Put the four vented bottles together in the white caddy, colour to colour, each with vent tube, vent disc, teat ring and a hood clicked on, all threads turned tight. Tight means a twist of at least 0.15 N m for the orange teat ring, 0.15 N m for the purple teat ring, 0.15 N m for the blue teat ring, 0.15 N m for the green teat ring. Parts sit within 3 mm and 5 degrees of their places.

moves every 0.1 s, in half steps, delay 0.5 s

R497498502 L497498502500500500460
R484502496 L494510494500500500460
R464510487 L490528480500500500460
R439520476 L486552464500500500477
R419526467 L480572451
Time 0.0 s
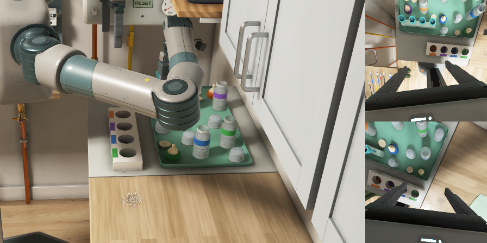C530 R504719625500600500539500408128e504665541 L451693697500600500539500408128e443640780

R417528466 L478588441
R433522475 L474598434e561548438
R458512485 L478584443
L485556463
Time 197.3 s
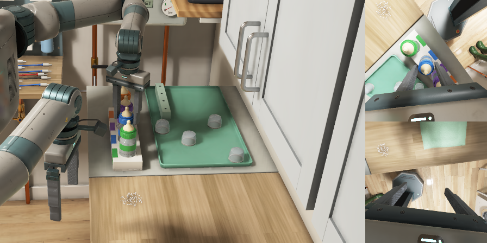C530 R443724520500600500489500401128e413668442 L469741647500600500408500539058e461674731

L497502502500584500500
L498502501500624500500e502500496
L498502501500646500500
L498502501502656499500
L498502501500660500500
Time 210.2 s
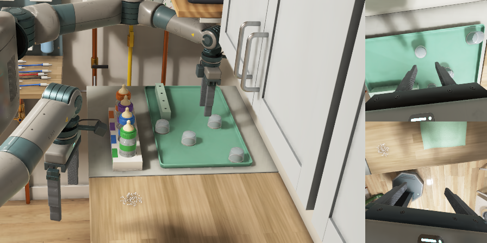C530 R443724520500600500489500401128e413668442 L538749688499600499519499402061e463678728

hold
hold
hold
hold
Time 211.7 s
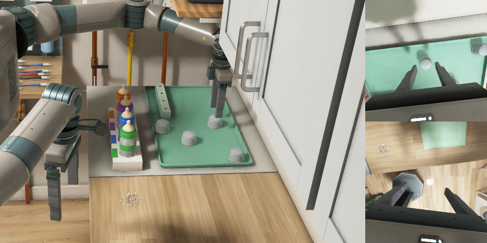C530 R443724520500600500489500401128e413667442 L544755691500600499519499402061e466680725

hold
hold
L497498499500500500480
hold
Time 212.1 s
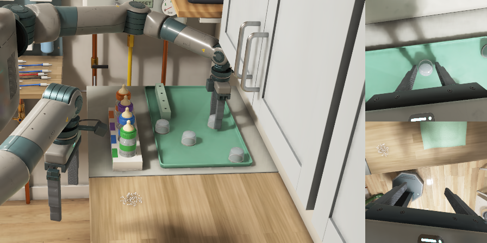C530 R443725520500600500489500401128e413667442 L544764691500600499518499402061e466683724

L497498499
hold
L497494499
L486476499
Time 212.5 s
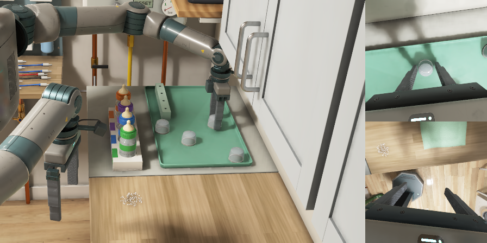C530 R443724520500600500489500401128e413667442 L544765691500600499518499402059e466684724

L470452497502500499495
L442430497
L415418495
L389414494
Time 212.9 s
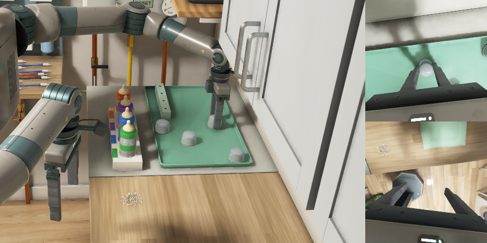C530 R443724520500600500489500401128e413667442 L544765691500600499519499402045e466684724

L375416493
L365418492
L359422491
L357424490
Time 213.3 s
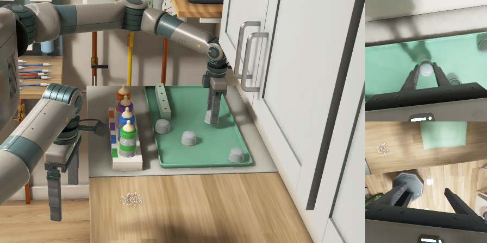C530 R443725520500600500489500401128e413667442 L540758690501600500519500402045e464681728

Re503504501 L355428491e427470553
L355432491
L352434491
L349438490
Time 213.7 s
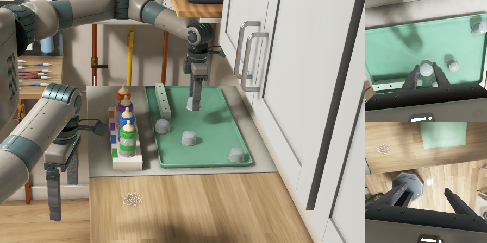C530 R443724520500600500489500401128e413667442 L519744689502600500519500402045e450675741

L349442490
L352450491
L359460491
L377480492
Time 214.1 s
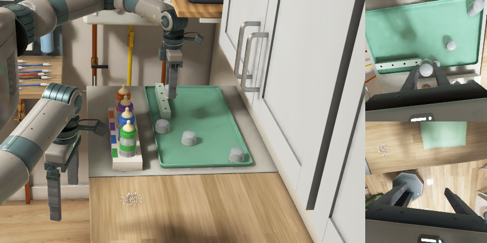C530 R443724520500600500489500401128e413667442 L500735688502600500518500402045e441672748

L403498493
L437506496
L466506497
hold
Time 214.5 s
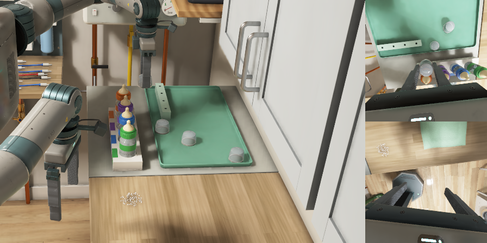C530 R443724520500600500489500401128e413668442 L476726686502600500519500402045e427669756

hold
L495500499
hold
L496502500500500500490
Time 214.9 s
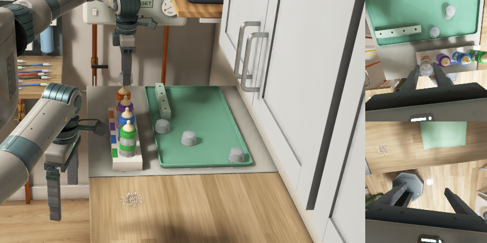C530 R443724520500600500489500401128e413668442 L464726686501600500518500402045e421669759

L497520499
L498540501
L498550501
L498550501
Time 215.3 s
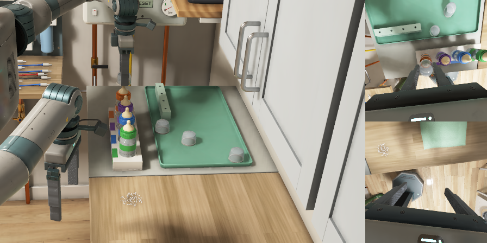C530 R443724520500600500489500401128e413668442 L463726686501600500519500402045e421669759

L496544500
L496536500
L497524499
hold
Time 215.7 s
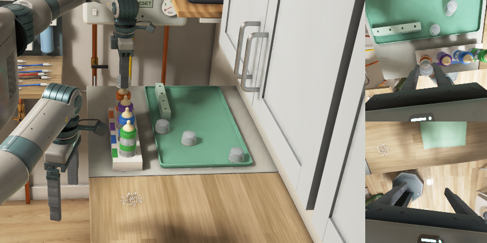C530 R443724520500600500489500401128e413668442 L463731686500600500519500402046e420671759

hold
hold
L498512501
hold
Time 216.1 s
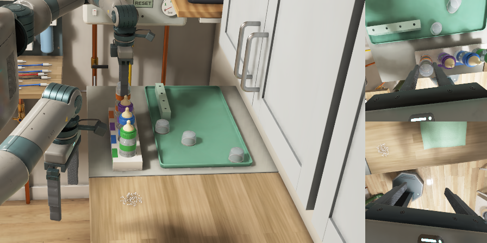C530 R443724520500600500489500401128e413667442 L463736686501600500518500402047e420672759

hold
hold
L498504501
L498498501
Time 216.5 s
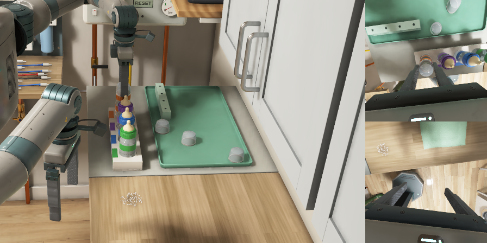C530 R443725520500600500489500401128e413668442 L463736686500600500519500402048e420672759

L499496503
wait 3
L497498499500502500500
hold
hold
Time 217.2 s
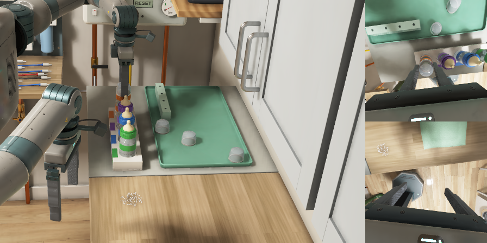C530 R443725520500600500489500401128e413668442 L463736686500600500518500402048e420672759

L498498501
hold
L497498499500500500513
L497498499
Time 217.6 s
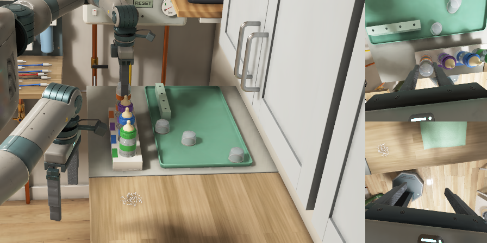C530 R443724520500600500489500401128e413668442 L463736686500600500518500402048e420672759

hold
hold
L497494499
L497472499
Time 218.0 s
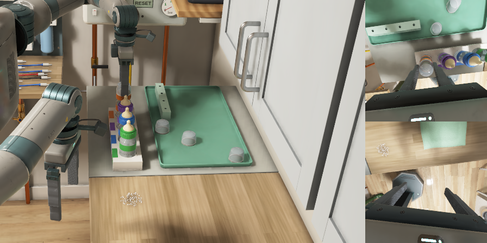C530 R443724521500600500489500401128e413668442 L463736686500600500518500402061e419672759

L499446498
L505426497
L514422496e520472490
L535442488e541476483
L561470482
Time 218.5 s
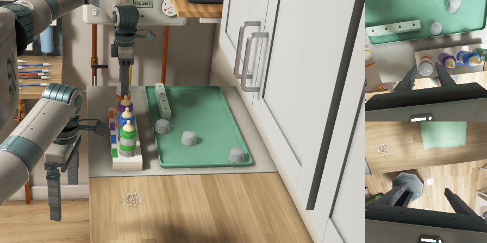C530 R443724520500600500489500401128e413668442 L463736686500600500518500402061e420672759

L587508474
L605540469
L609570467
L607590468
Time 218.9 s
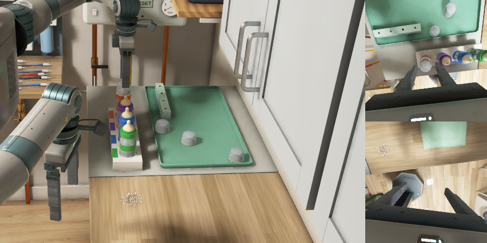C530 R443724521500600500489500401128e413668442 L464726686500600500518500402061e421670759

L596602470
L585606475
L568600480e549536466
L552588485e537526473
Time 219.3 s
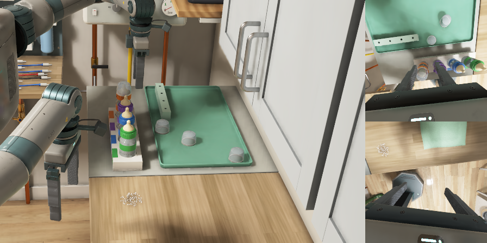C530 R443724520500600500489500401128e413668442 L477727682499600500518500402061e431668754

L533560489e525518480
L517534494
hold
hold
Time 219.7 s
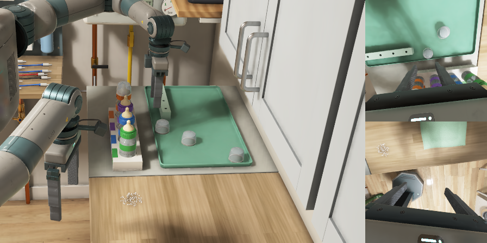C530 R443724520500600500489500401128e413668442 L493743677499600500518500402061e444675746

hold
hold
L498528501
L498556501
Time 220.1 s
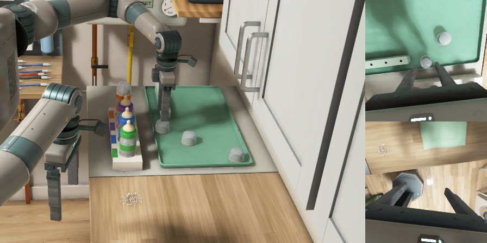C530 R443724520500600500489500401128e413668442 L498751676500600500518500402061e447677744

L498578501
L500576500
L500556500
hold
hold
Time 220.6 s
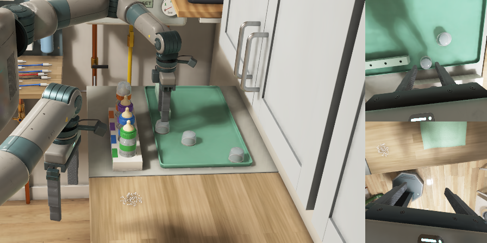C530 R443724520500600500489500401128e413668442 L498753676500600500518500402061e447678744

hold
hold
hold
L497498499500500500480
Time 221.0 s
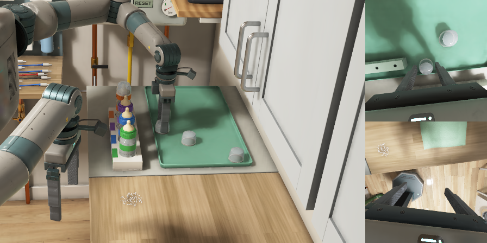C530 R443724520500600500489500401128e413668442 L498764676500600500518500402061e447682743

hold
hold
hold
L498484501
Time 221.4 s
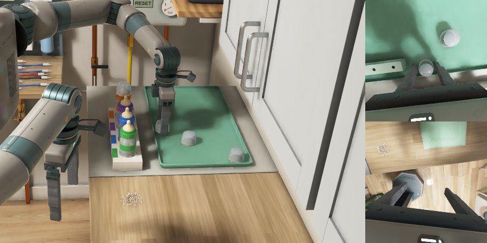C530 R443724520500600500489500401128e413668442 L498765676500600500518500402061e447683743

L497458499
L490424499500498500495
L477396493
L461376489
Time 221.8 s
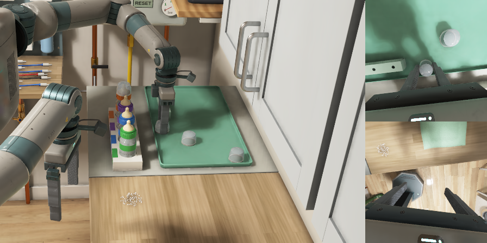C530 R443724520500600500489500401128e413668442 L498765676500600500518500402045e447683743

L443368483500500500500e490448511
L429368479e486446511
L415372474e487448510
L401386471e488450507
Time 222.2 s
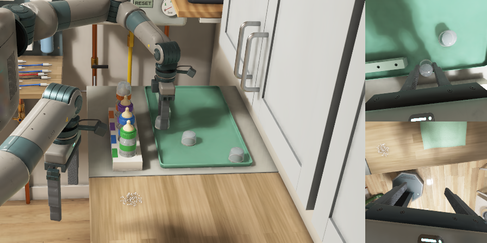C530 R443724520500600500489500401128e413668442 L497756676500600500518500402045e447680744

L393404469e490458506
L391436470
L399474472
L421498477
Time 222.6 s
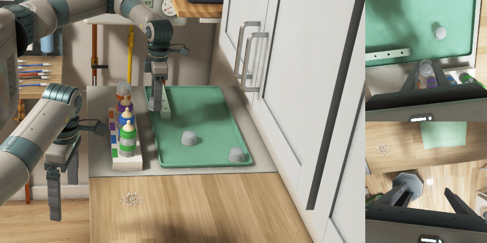C530 R443725520500600500489500401128e413668442 L490739673501600500518500402045e445674746

L450508486
L474506492
hold
hold
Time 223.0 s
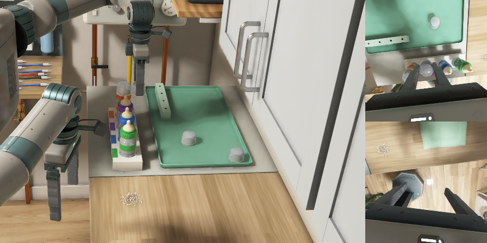C530 R443724520500600500489500401128e413668442 L473725668501600500518500402045e442666747

hold
hold
L497520499500500500490e502500499
L497542499e501512502
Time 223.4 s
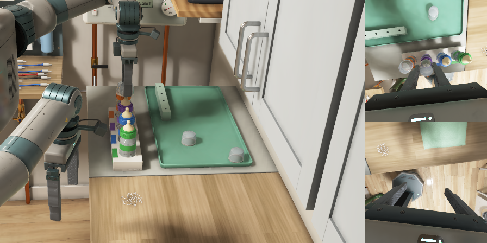C530 R443724520500600500489500401128e413668442 L467726667500600500518500402045e442667747

L496554500
L496554500
L496546500
L497538499
L497524499
